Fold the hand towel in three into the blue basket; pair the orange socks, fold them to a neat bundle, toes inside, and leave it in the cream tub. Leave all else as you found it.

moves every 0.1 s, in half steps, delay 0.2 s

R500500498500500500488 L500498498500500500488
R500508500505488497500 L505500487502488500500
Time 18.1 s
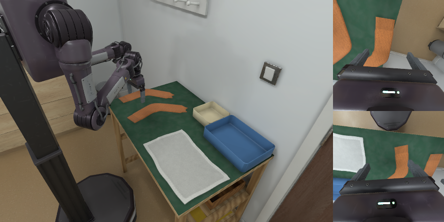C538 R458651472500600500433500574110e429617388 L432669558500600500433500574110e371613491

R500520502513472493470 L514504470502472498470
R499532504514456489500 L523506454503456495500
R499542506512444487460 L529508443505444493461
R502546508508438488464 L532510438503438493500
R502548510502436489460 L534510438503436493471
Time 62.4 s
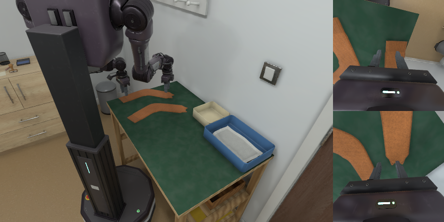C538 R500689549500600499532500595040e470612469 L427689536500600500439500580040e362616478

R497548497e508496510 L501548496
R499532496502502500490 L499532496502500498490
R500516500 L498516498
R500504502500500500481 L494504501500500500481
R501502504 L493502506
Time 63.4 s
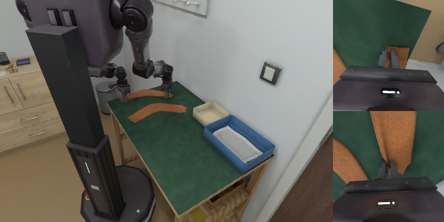C538 R500702551501600500532499595005e470609475 L426702537501600501438500579005e360616485

R502502502 L497502503
R503502503 L495502503
R503502503
R503502503 L496502501
L496502501
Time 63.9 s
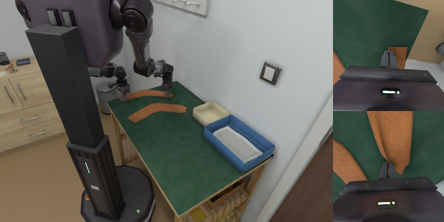C538 R500702552500600499532500595003e471608478 L425702538501600501438500579003e360616485

R502498500 L496498501
R502484498 L496484501
R502468498 L498468498
R500458498 L499458496
R497460497 L499462496
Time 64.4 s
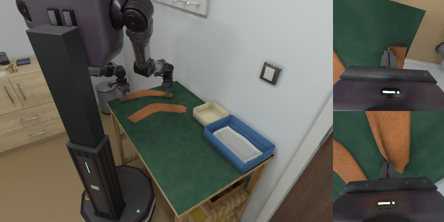C538 R500700553500600499532501595003e471608478 L425700539501600501438500579003e360616485

R499474496 L499478496
L500492498
hold
hold
hold
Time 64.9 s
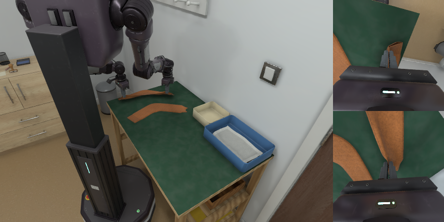C538 R500694552500600499532500595003e470610474 L425694538501600501438500579003e360616482

hold
R499498496
hold
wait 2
Re510504492
Re517506484
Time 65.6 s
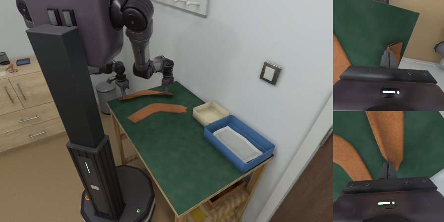C538 R500694552500600499532500595003e470610475 L425694538501600501438500579003e360616482

R501498496e519506486 L500498498
Re518504488
Re518502490
R500484498506494499500 L500490498502504500500
R500464498512486497500 L503480495503510497500
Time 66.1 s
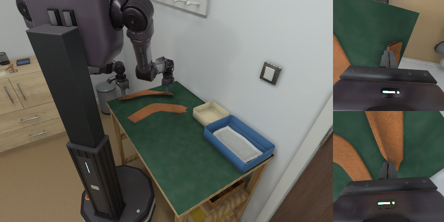C538 R501694552501600499532500595003e474612471 L425694539501600501438500579003e360616482

R501446496515478495500 L502472491505516497500
R501436496519474492500 L502464491507520496500
R502432498520472490500 L506462491507522496500
R502432498518472490500 L507462492508522498500
R504432499518472490500 L505464493508524498500
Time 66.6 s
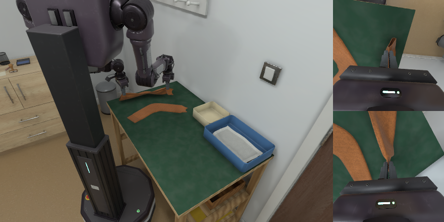C538 R501683552504599511518489598003e474615460 L426688538503600505447498585003e357616480

R504432499518474488500 L505464493508522498500
R503434497517474486500 L508464490510520498500
R503438497519474486500 L512464487510518498500
R509446496520474488500e489500470 L517468482512512499500
R513456495520474490500e477500476 L525476472515506503500
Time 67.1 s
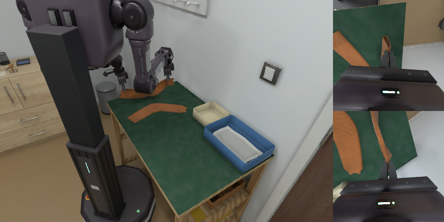C538 R502665552510595530489471595003e474617448 L428678536507599512466491594003e353616479

R519486492516480497500e463498489 L533492462515496503500
R524520487509486502500e457498507 L539510451513486503500
R519544482499494506500 L528522457507484505500
R512558479490502510500 L512530469501488504500
R510560478484506512500 L506530472497490503500
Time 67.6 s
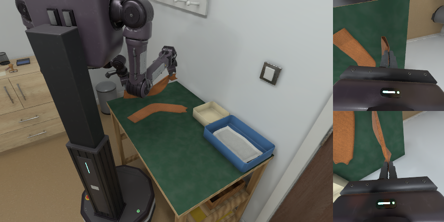C538 R507658550507588546468458585003e466616442 L435674527505597524468479592003e348613489

R511558473484508510500 L506530470497490503500
R513554465484510510500 L509528463496488501500
R514552458484512510500 L512526459496486499500
R513548456486514509500 L513524454496486499500
R517544453486516509500 L512524452496486501500
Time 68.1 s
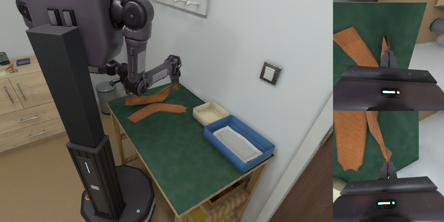C538 R510673544501593535476466591003e465616447 L438682520499597523459478589003e352613491

R516542452485516507500 L514522452496484501500
R516540452487516507500 L514522452496484499500
R516536452489516504500 L514522450495482497500
R514532452491516504500 L514524450495482497500
R514530452490516502500 L514522452495484497500
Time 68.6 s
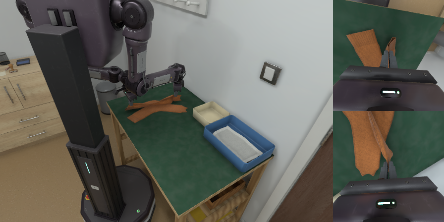C538 R515687531496598521493479597003e465616447 L442689506496598519445482582003e357615488

R515526454490516502500 L513522454495484497500
R515522456492516502500 L513520456495486497500
R512520459494514499500 L512518459495486495500
R509518463494512499500 L511516463495488495500
R509514467496512499500 L507516468497490497500
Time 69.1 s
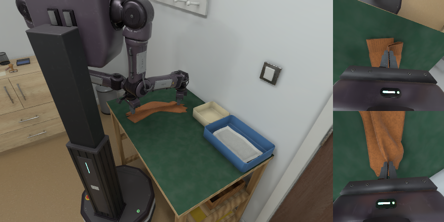C538 R520696518496599513509487599003e466617444 L447696493496599513433487573003e362616484

R506508478 L506510478498492498500
R500502492498502500500
hold
L498498498
hold
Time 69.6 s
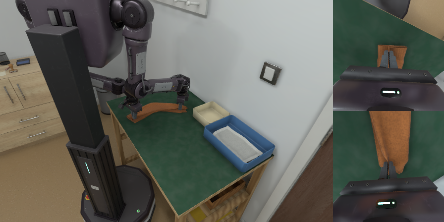C538 R522699511497599510517491598003e466617442 L449699487497599510426491567003e365616481

hold
L498500498
L496500499
hold
R496498501
hold
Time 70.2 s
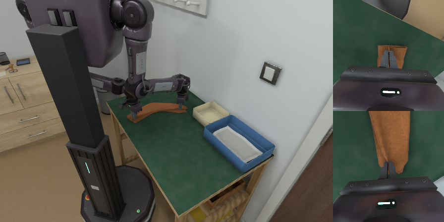C538 R522699512497599509517491598003e466617442 L449699486497599510426491567003e365616481

hold
R499498496502500500532 L500498498500500500532
hold
R497496497 L500498498
hold
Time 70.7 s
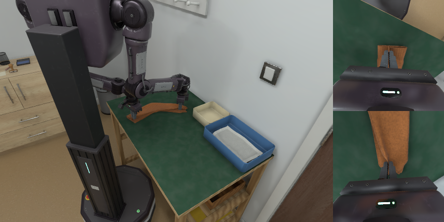C538 R522699512497599510517491598003e466617442 L449699486497599510426491567003e365616481

L499498496
R497496495 L501496496
R497482484 L508482490
R495466477500498498500 L509466486
R496460482500482498500 L486458501
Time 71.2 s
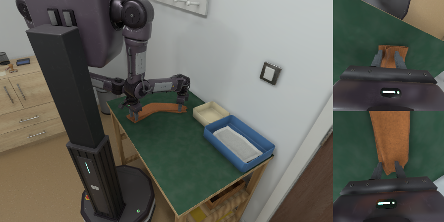C538 R521699511497599510517490598035e465616442 L449699486497599510426491567035e365616480

R498464492499464496506 L454458522500500498500
R502478500497452495500 L429470540
R503492505497446495510 L414482549500500498503
R506498509499444494500 L411488554
R506500509499444494504 L411488552500500498500
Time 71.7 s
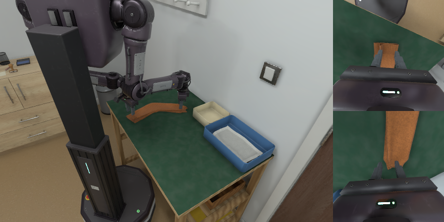C538 R521691508498600508493491599035e464616437 L442689489498600510426492567035e355616480

R506500509497444497500 L410488550
R506500507497444497504 L410490550500500498500
R506498507497442497500 L411490552e450478457
R506498507497442497503 L411488552500500498500
R506500509497444497500 L413488553
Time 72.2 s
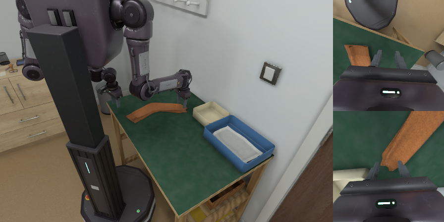C538 R523691511499600505442495581053e473617438 L418686504500600509426494567038e334611471

R506500509497444497504e541498508 L413488551500500498503
R506498509498446498500e541496510 L415488553
R507500505498448498500 L418490548
R505500505498458500500 L435492539
R503498503498472500500 L452494527500500500503
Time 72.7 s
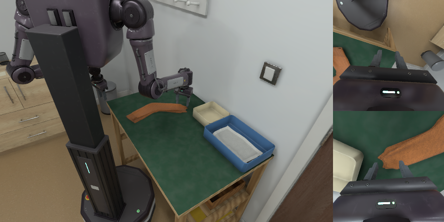C538 R525691513500600502408499539060e483616439 L394683519502600508426496568038e331607455

R500498502500486500500 L474496514
hold
hold
hold
hold
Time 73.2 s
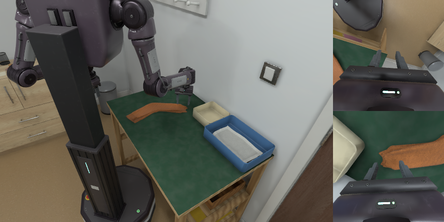C538 R526691514500600501401500516060e487615441 L383682525503600508427497568041e335608450

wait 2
R502512498500500502500
R507526494501500504500
R511536494501500506500
R509540496501500506500
R505534497501500506500
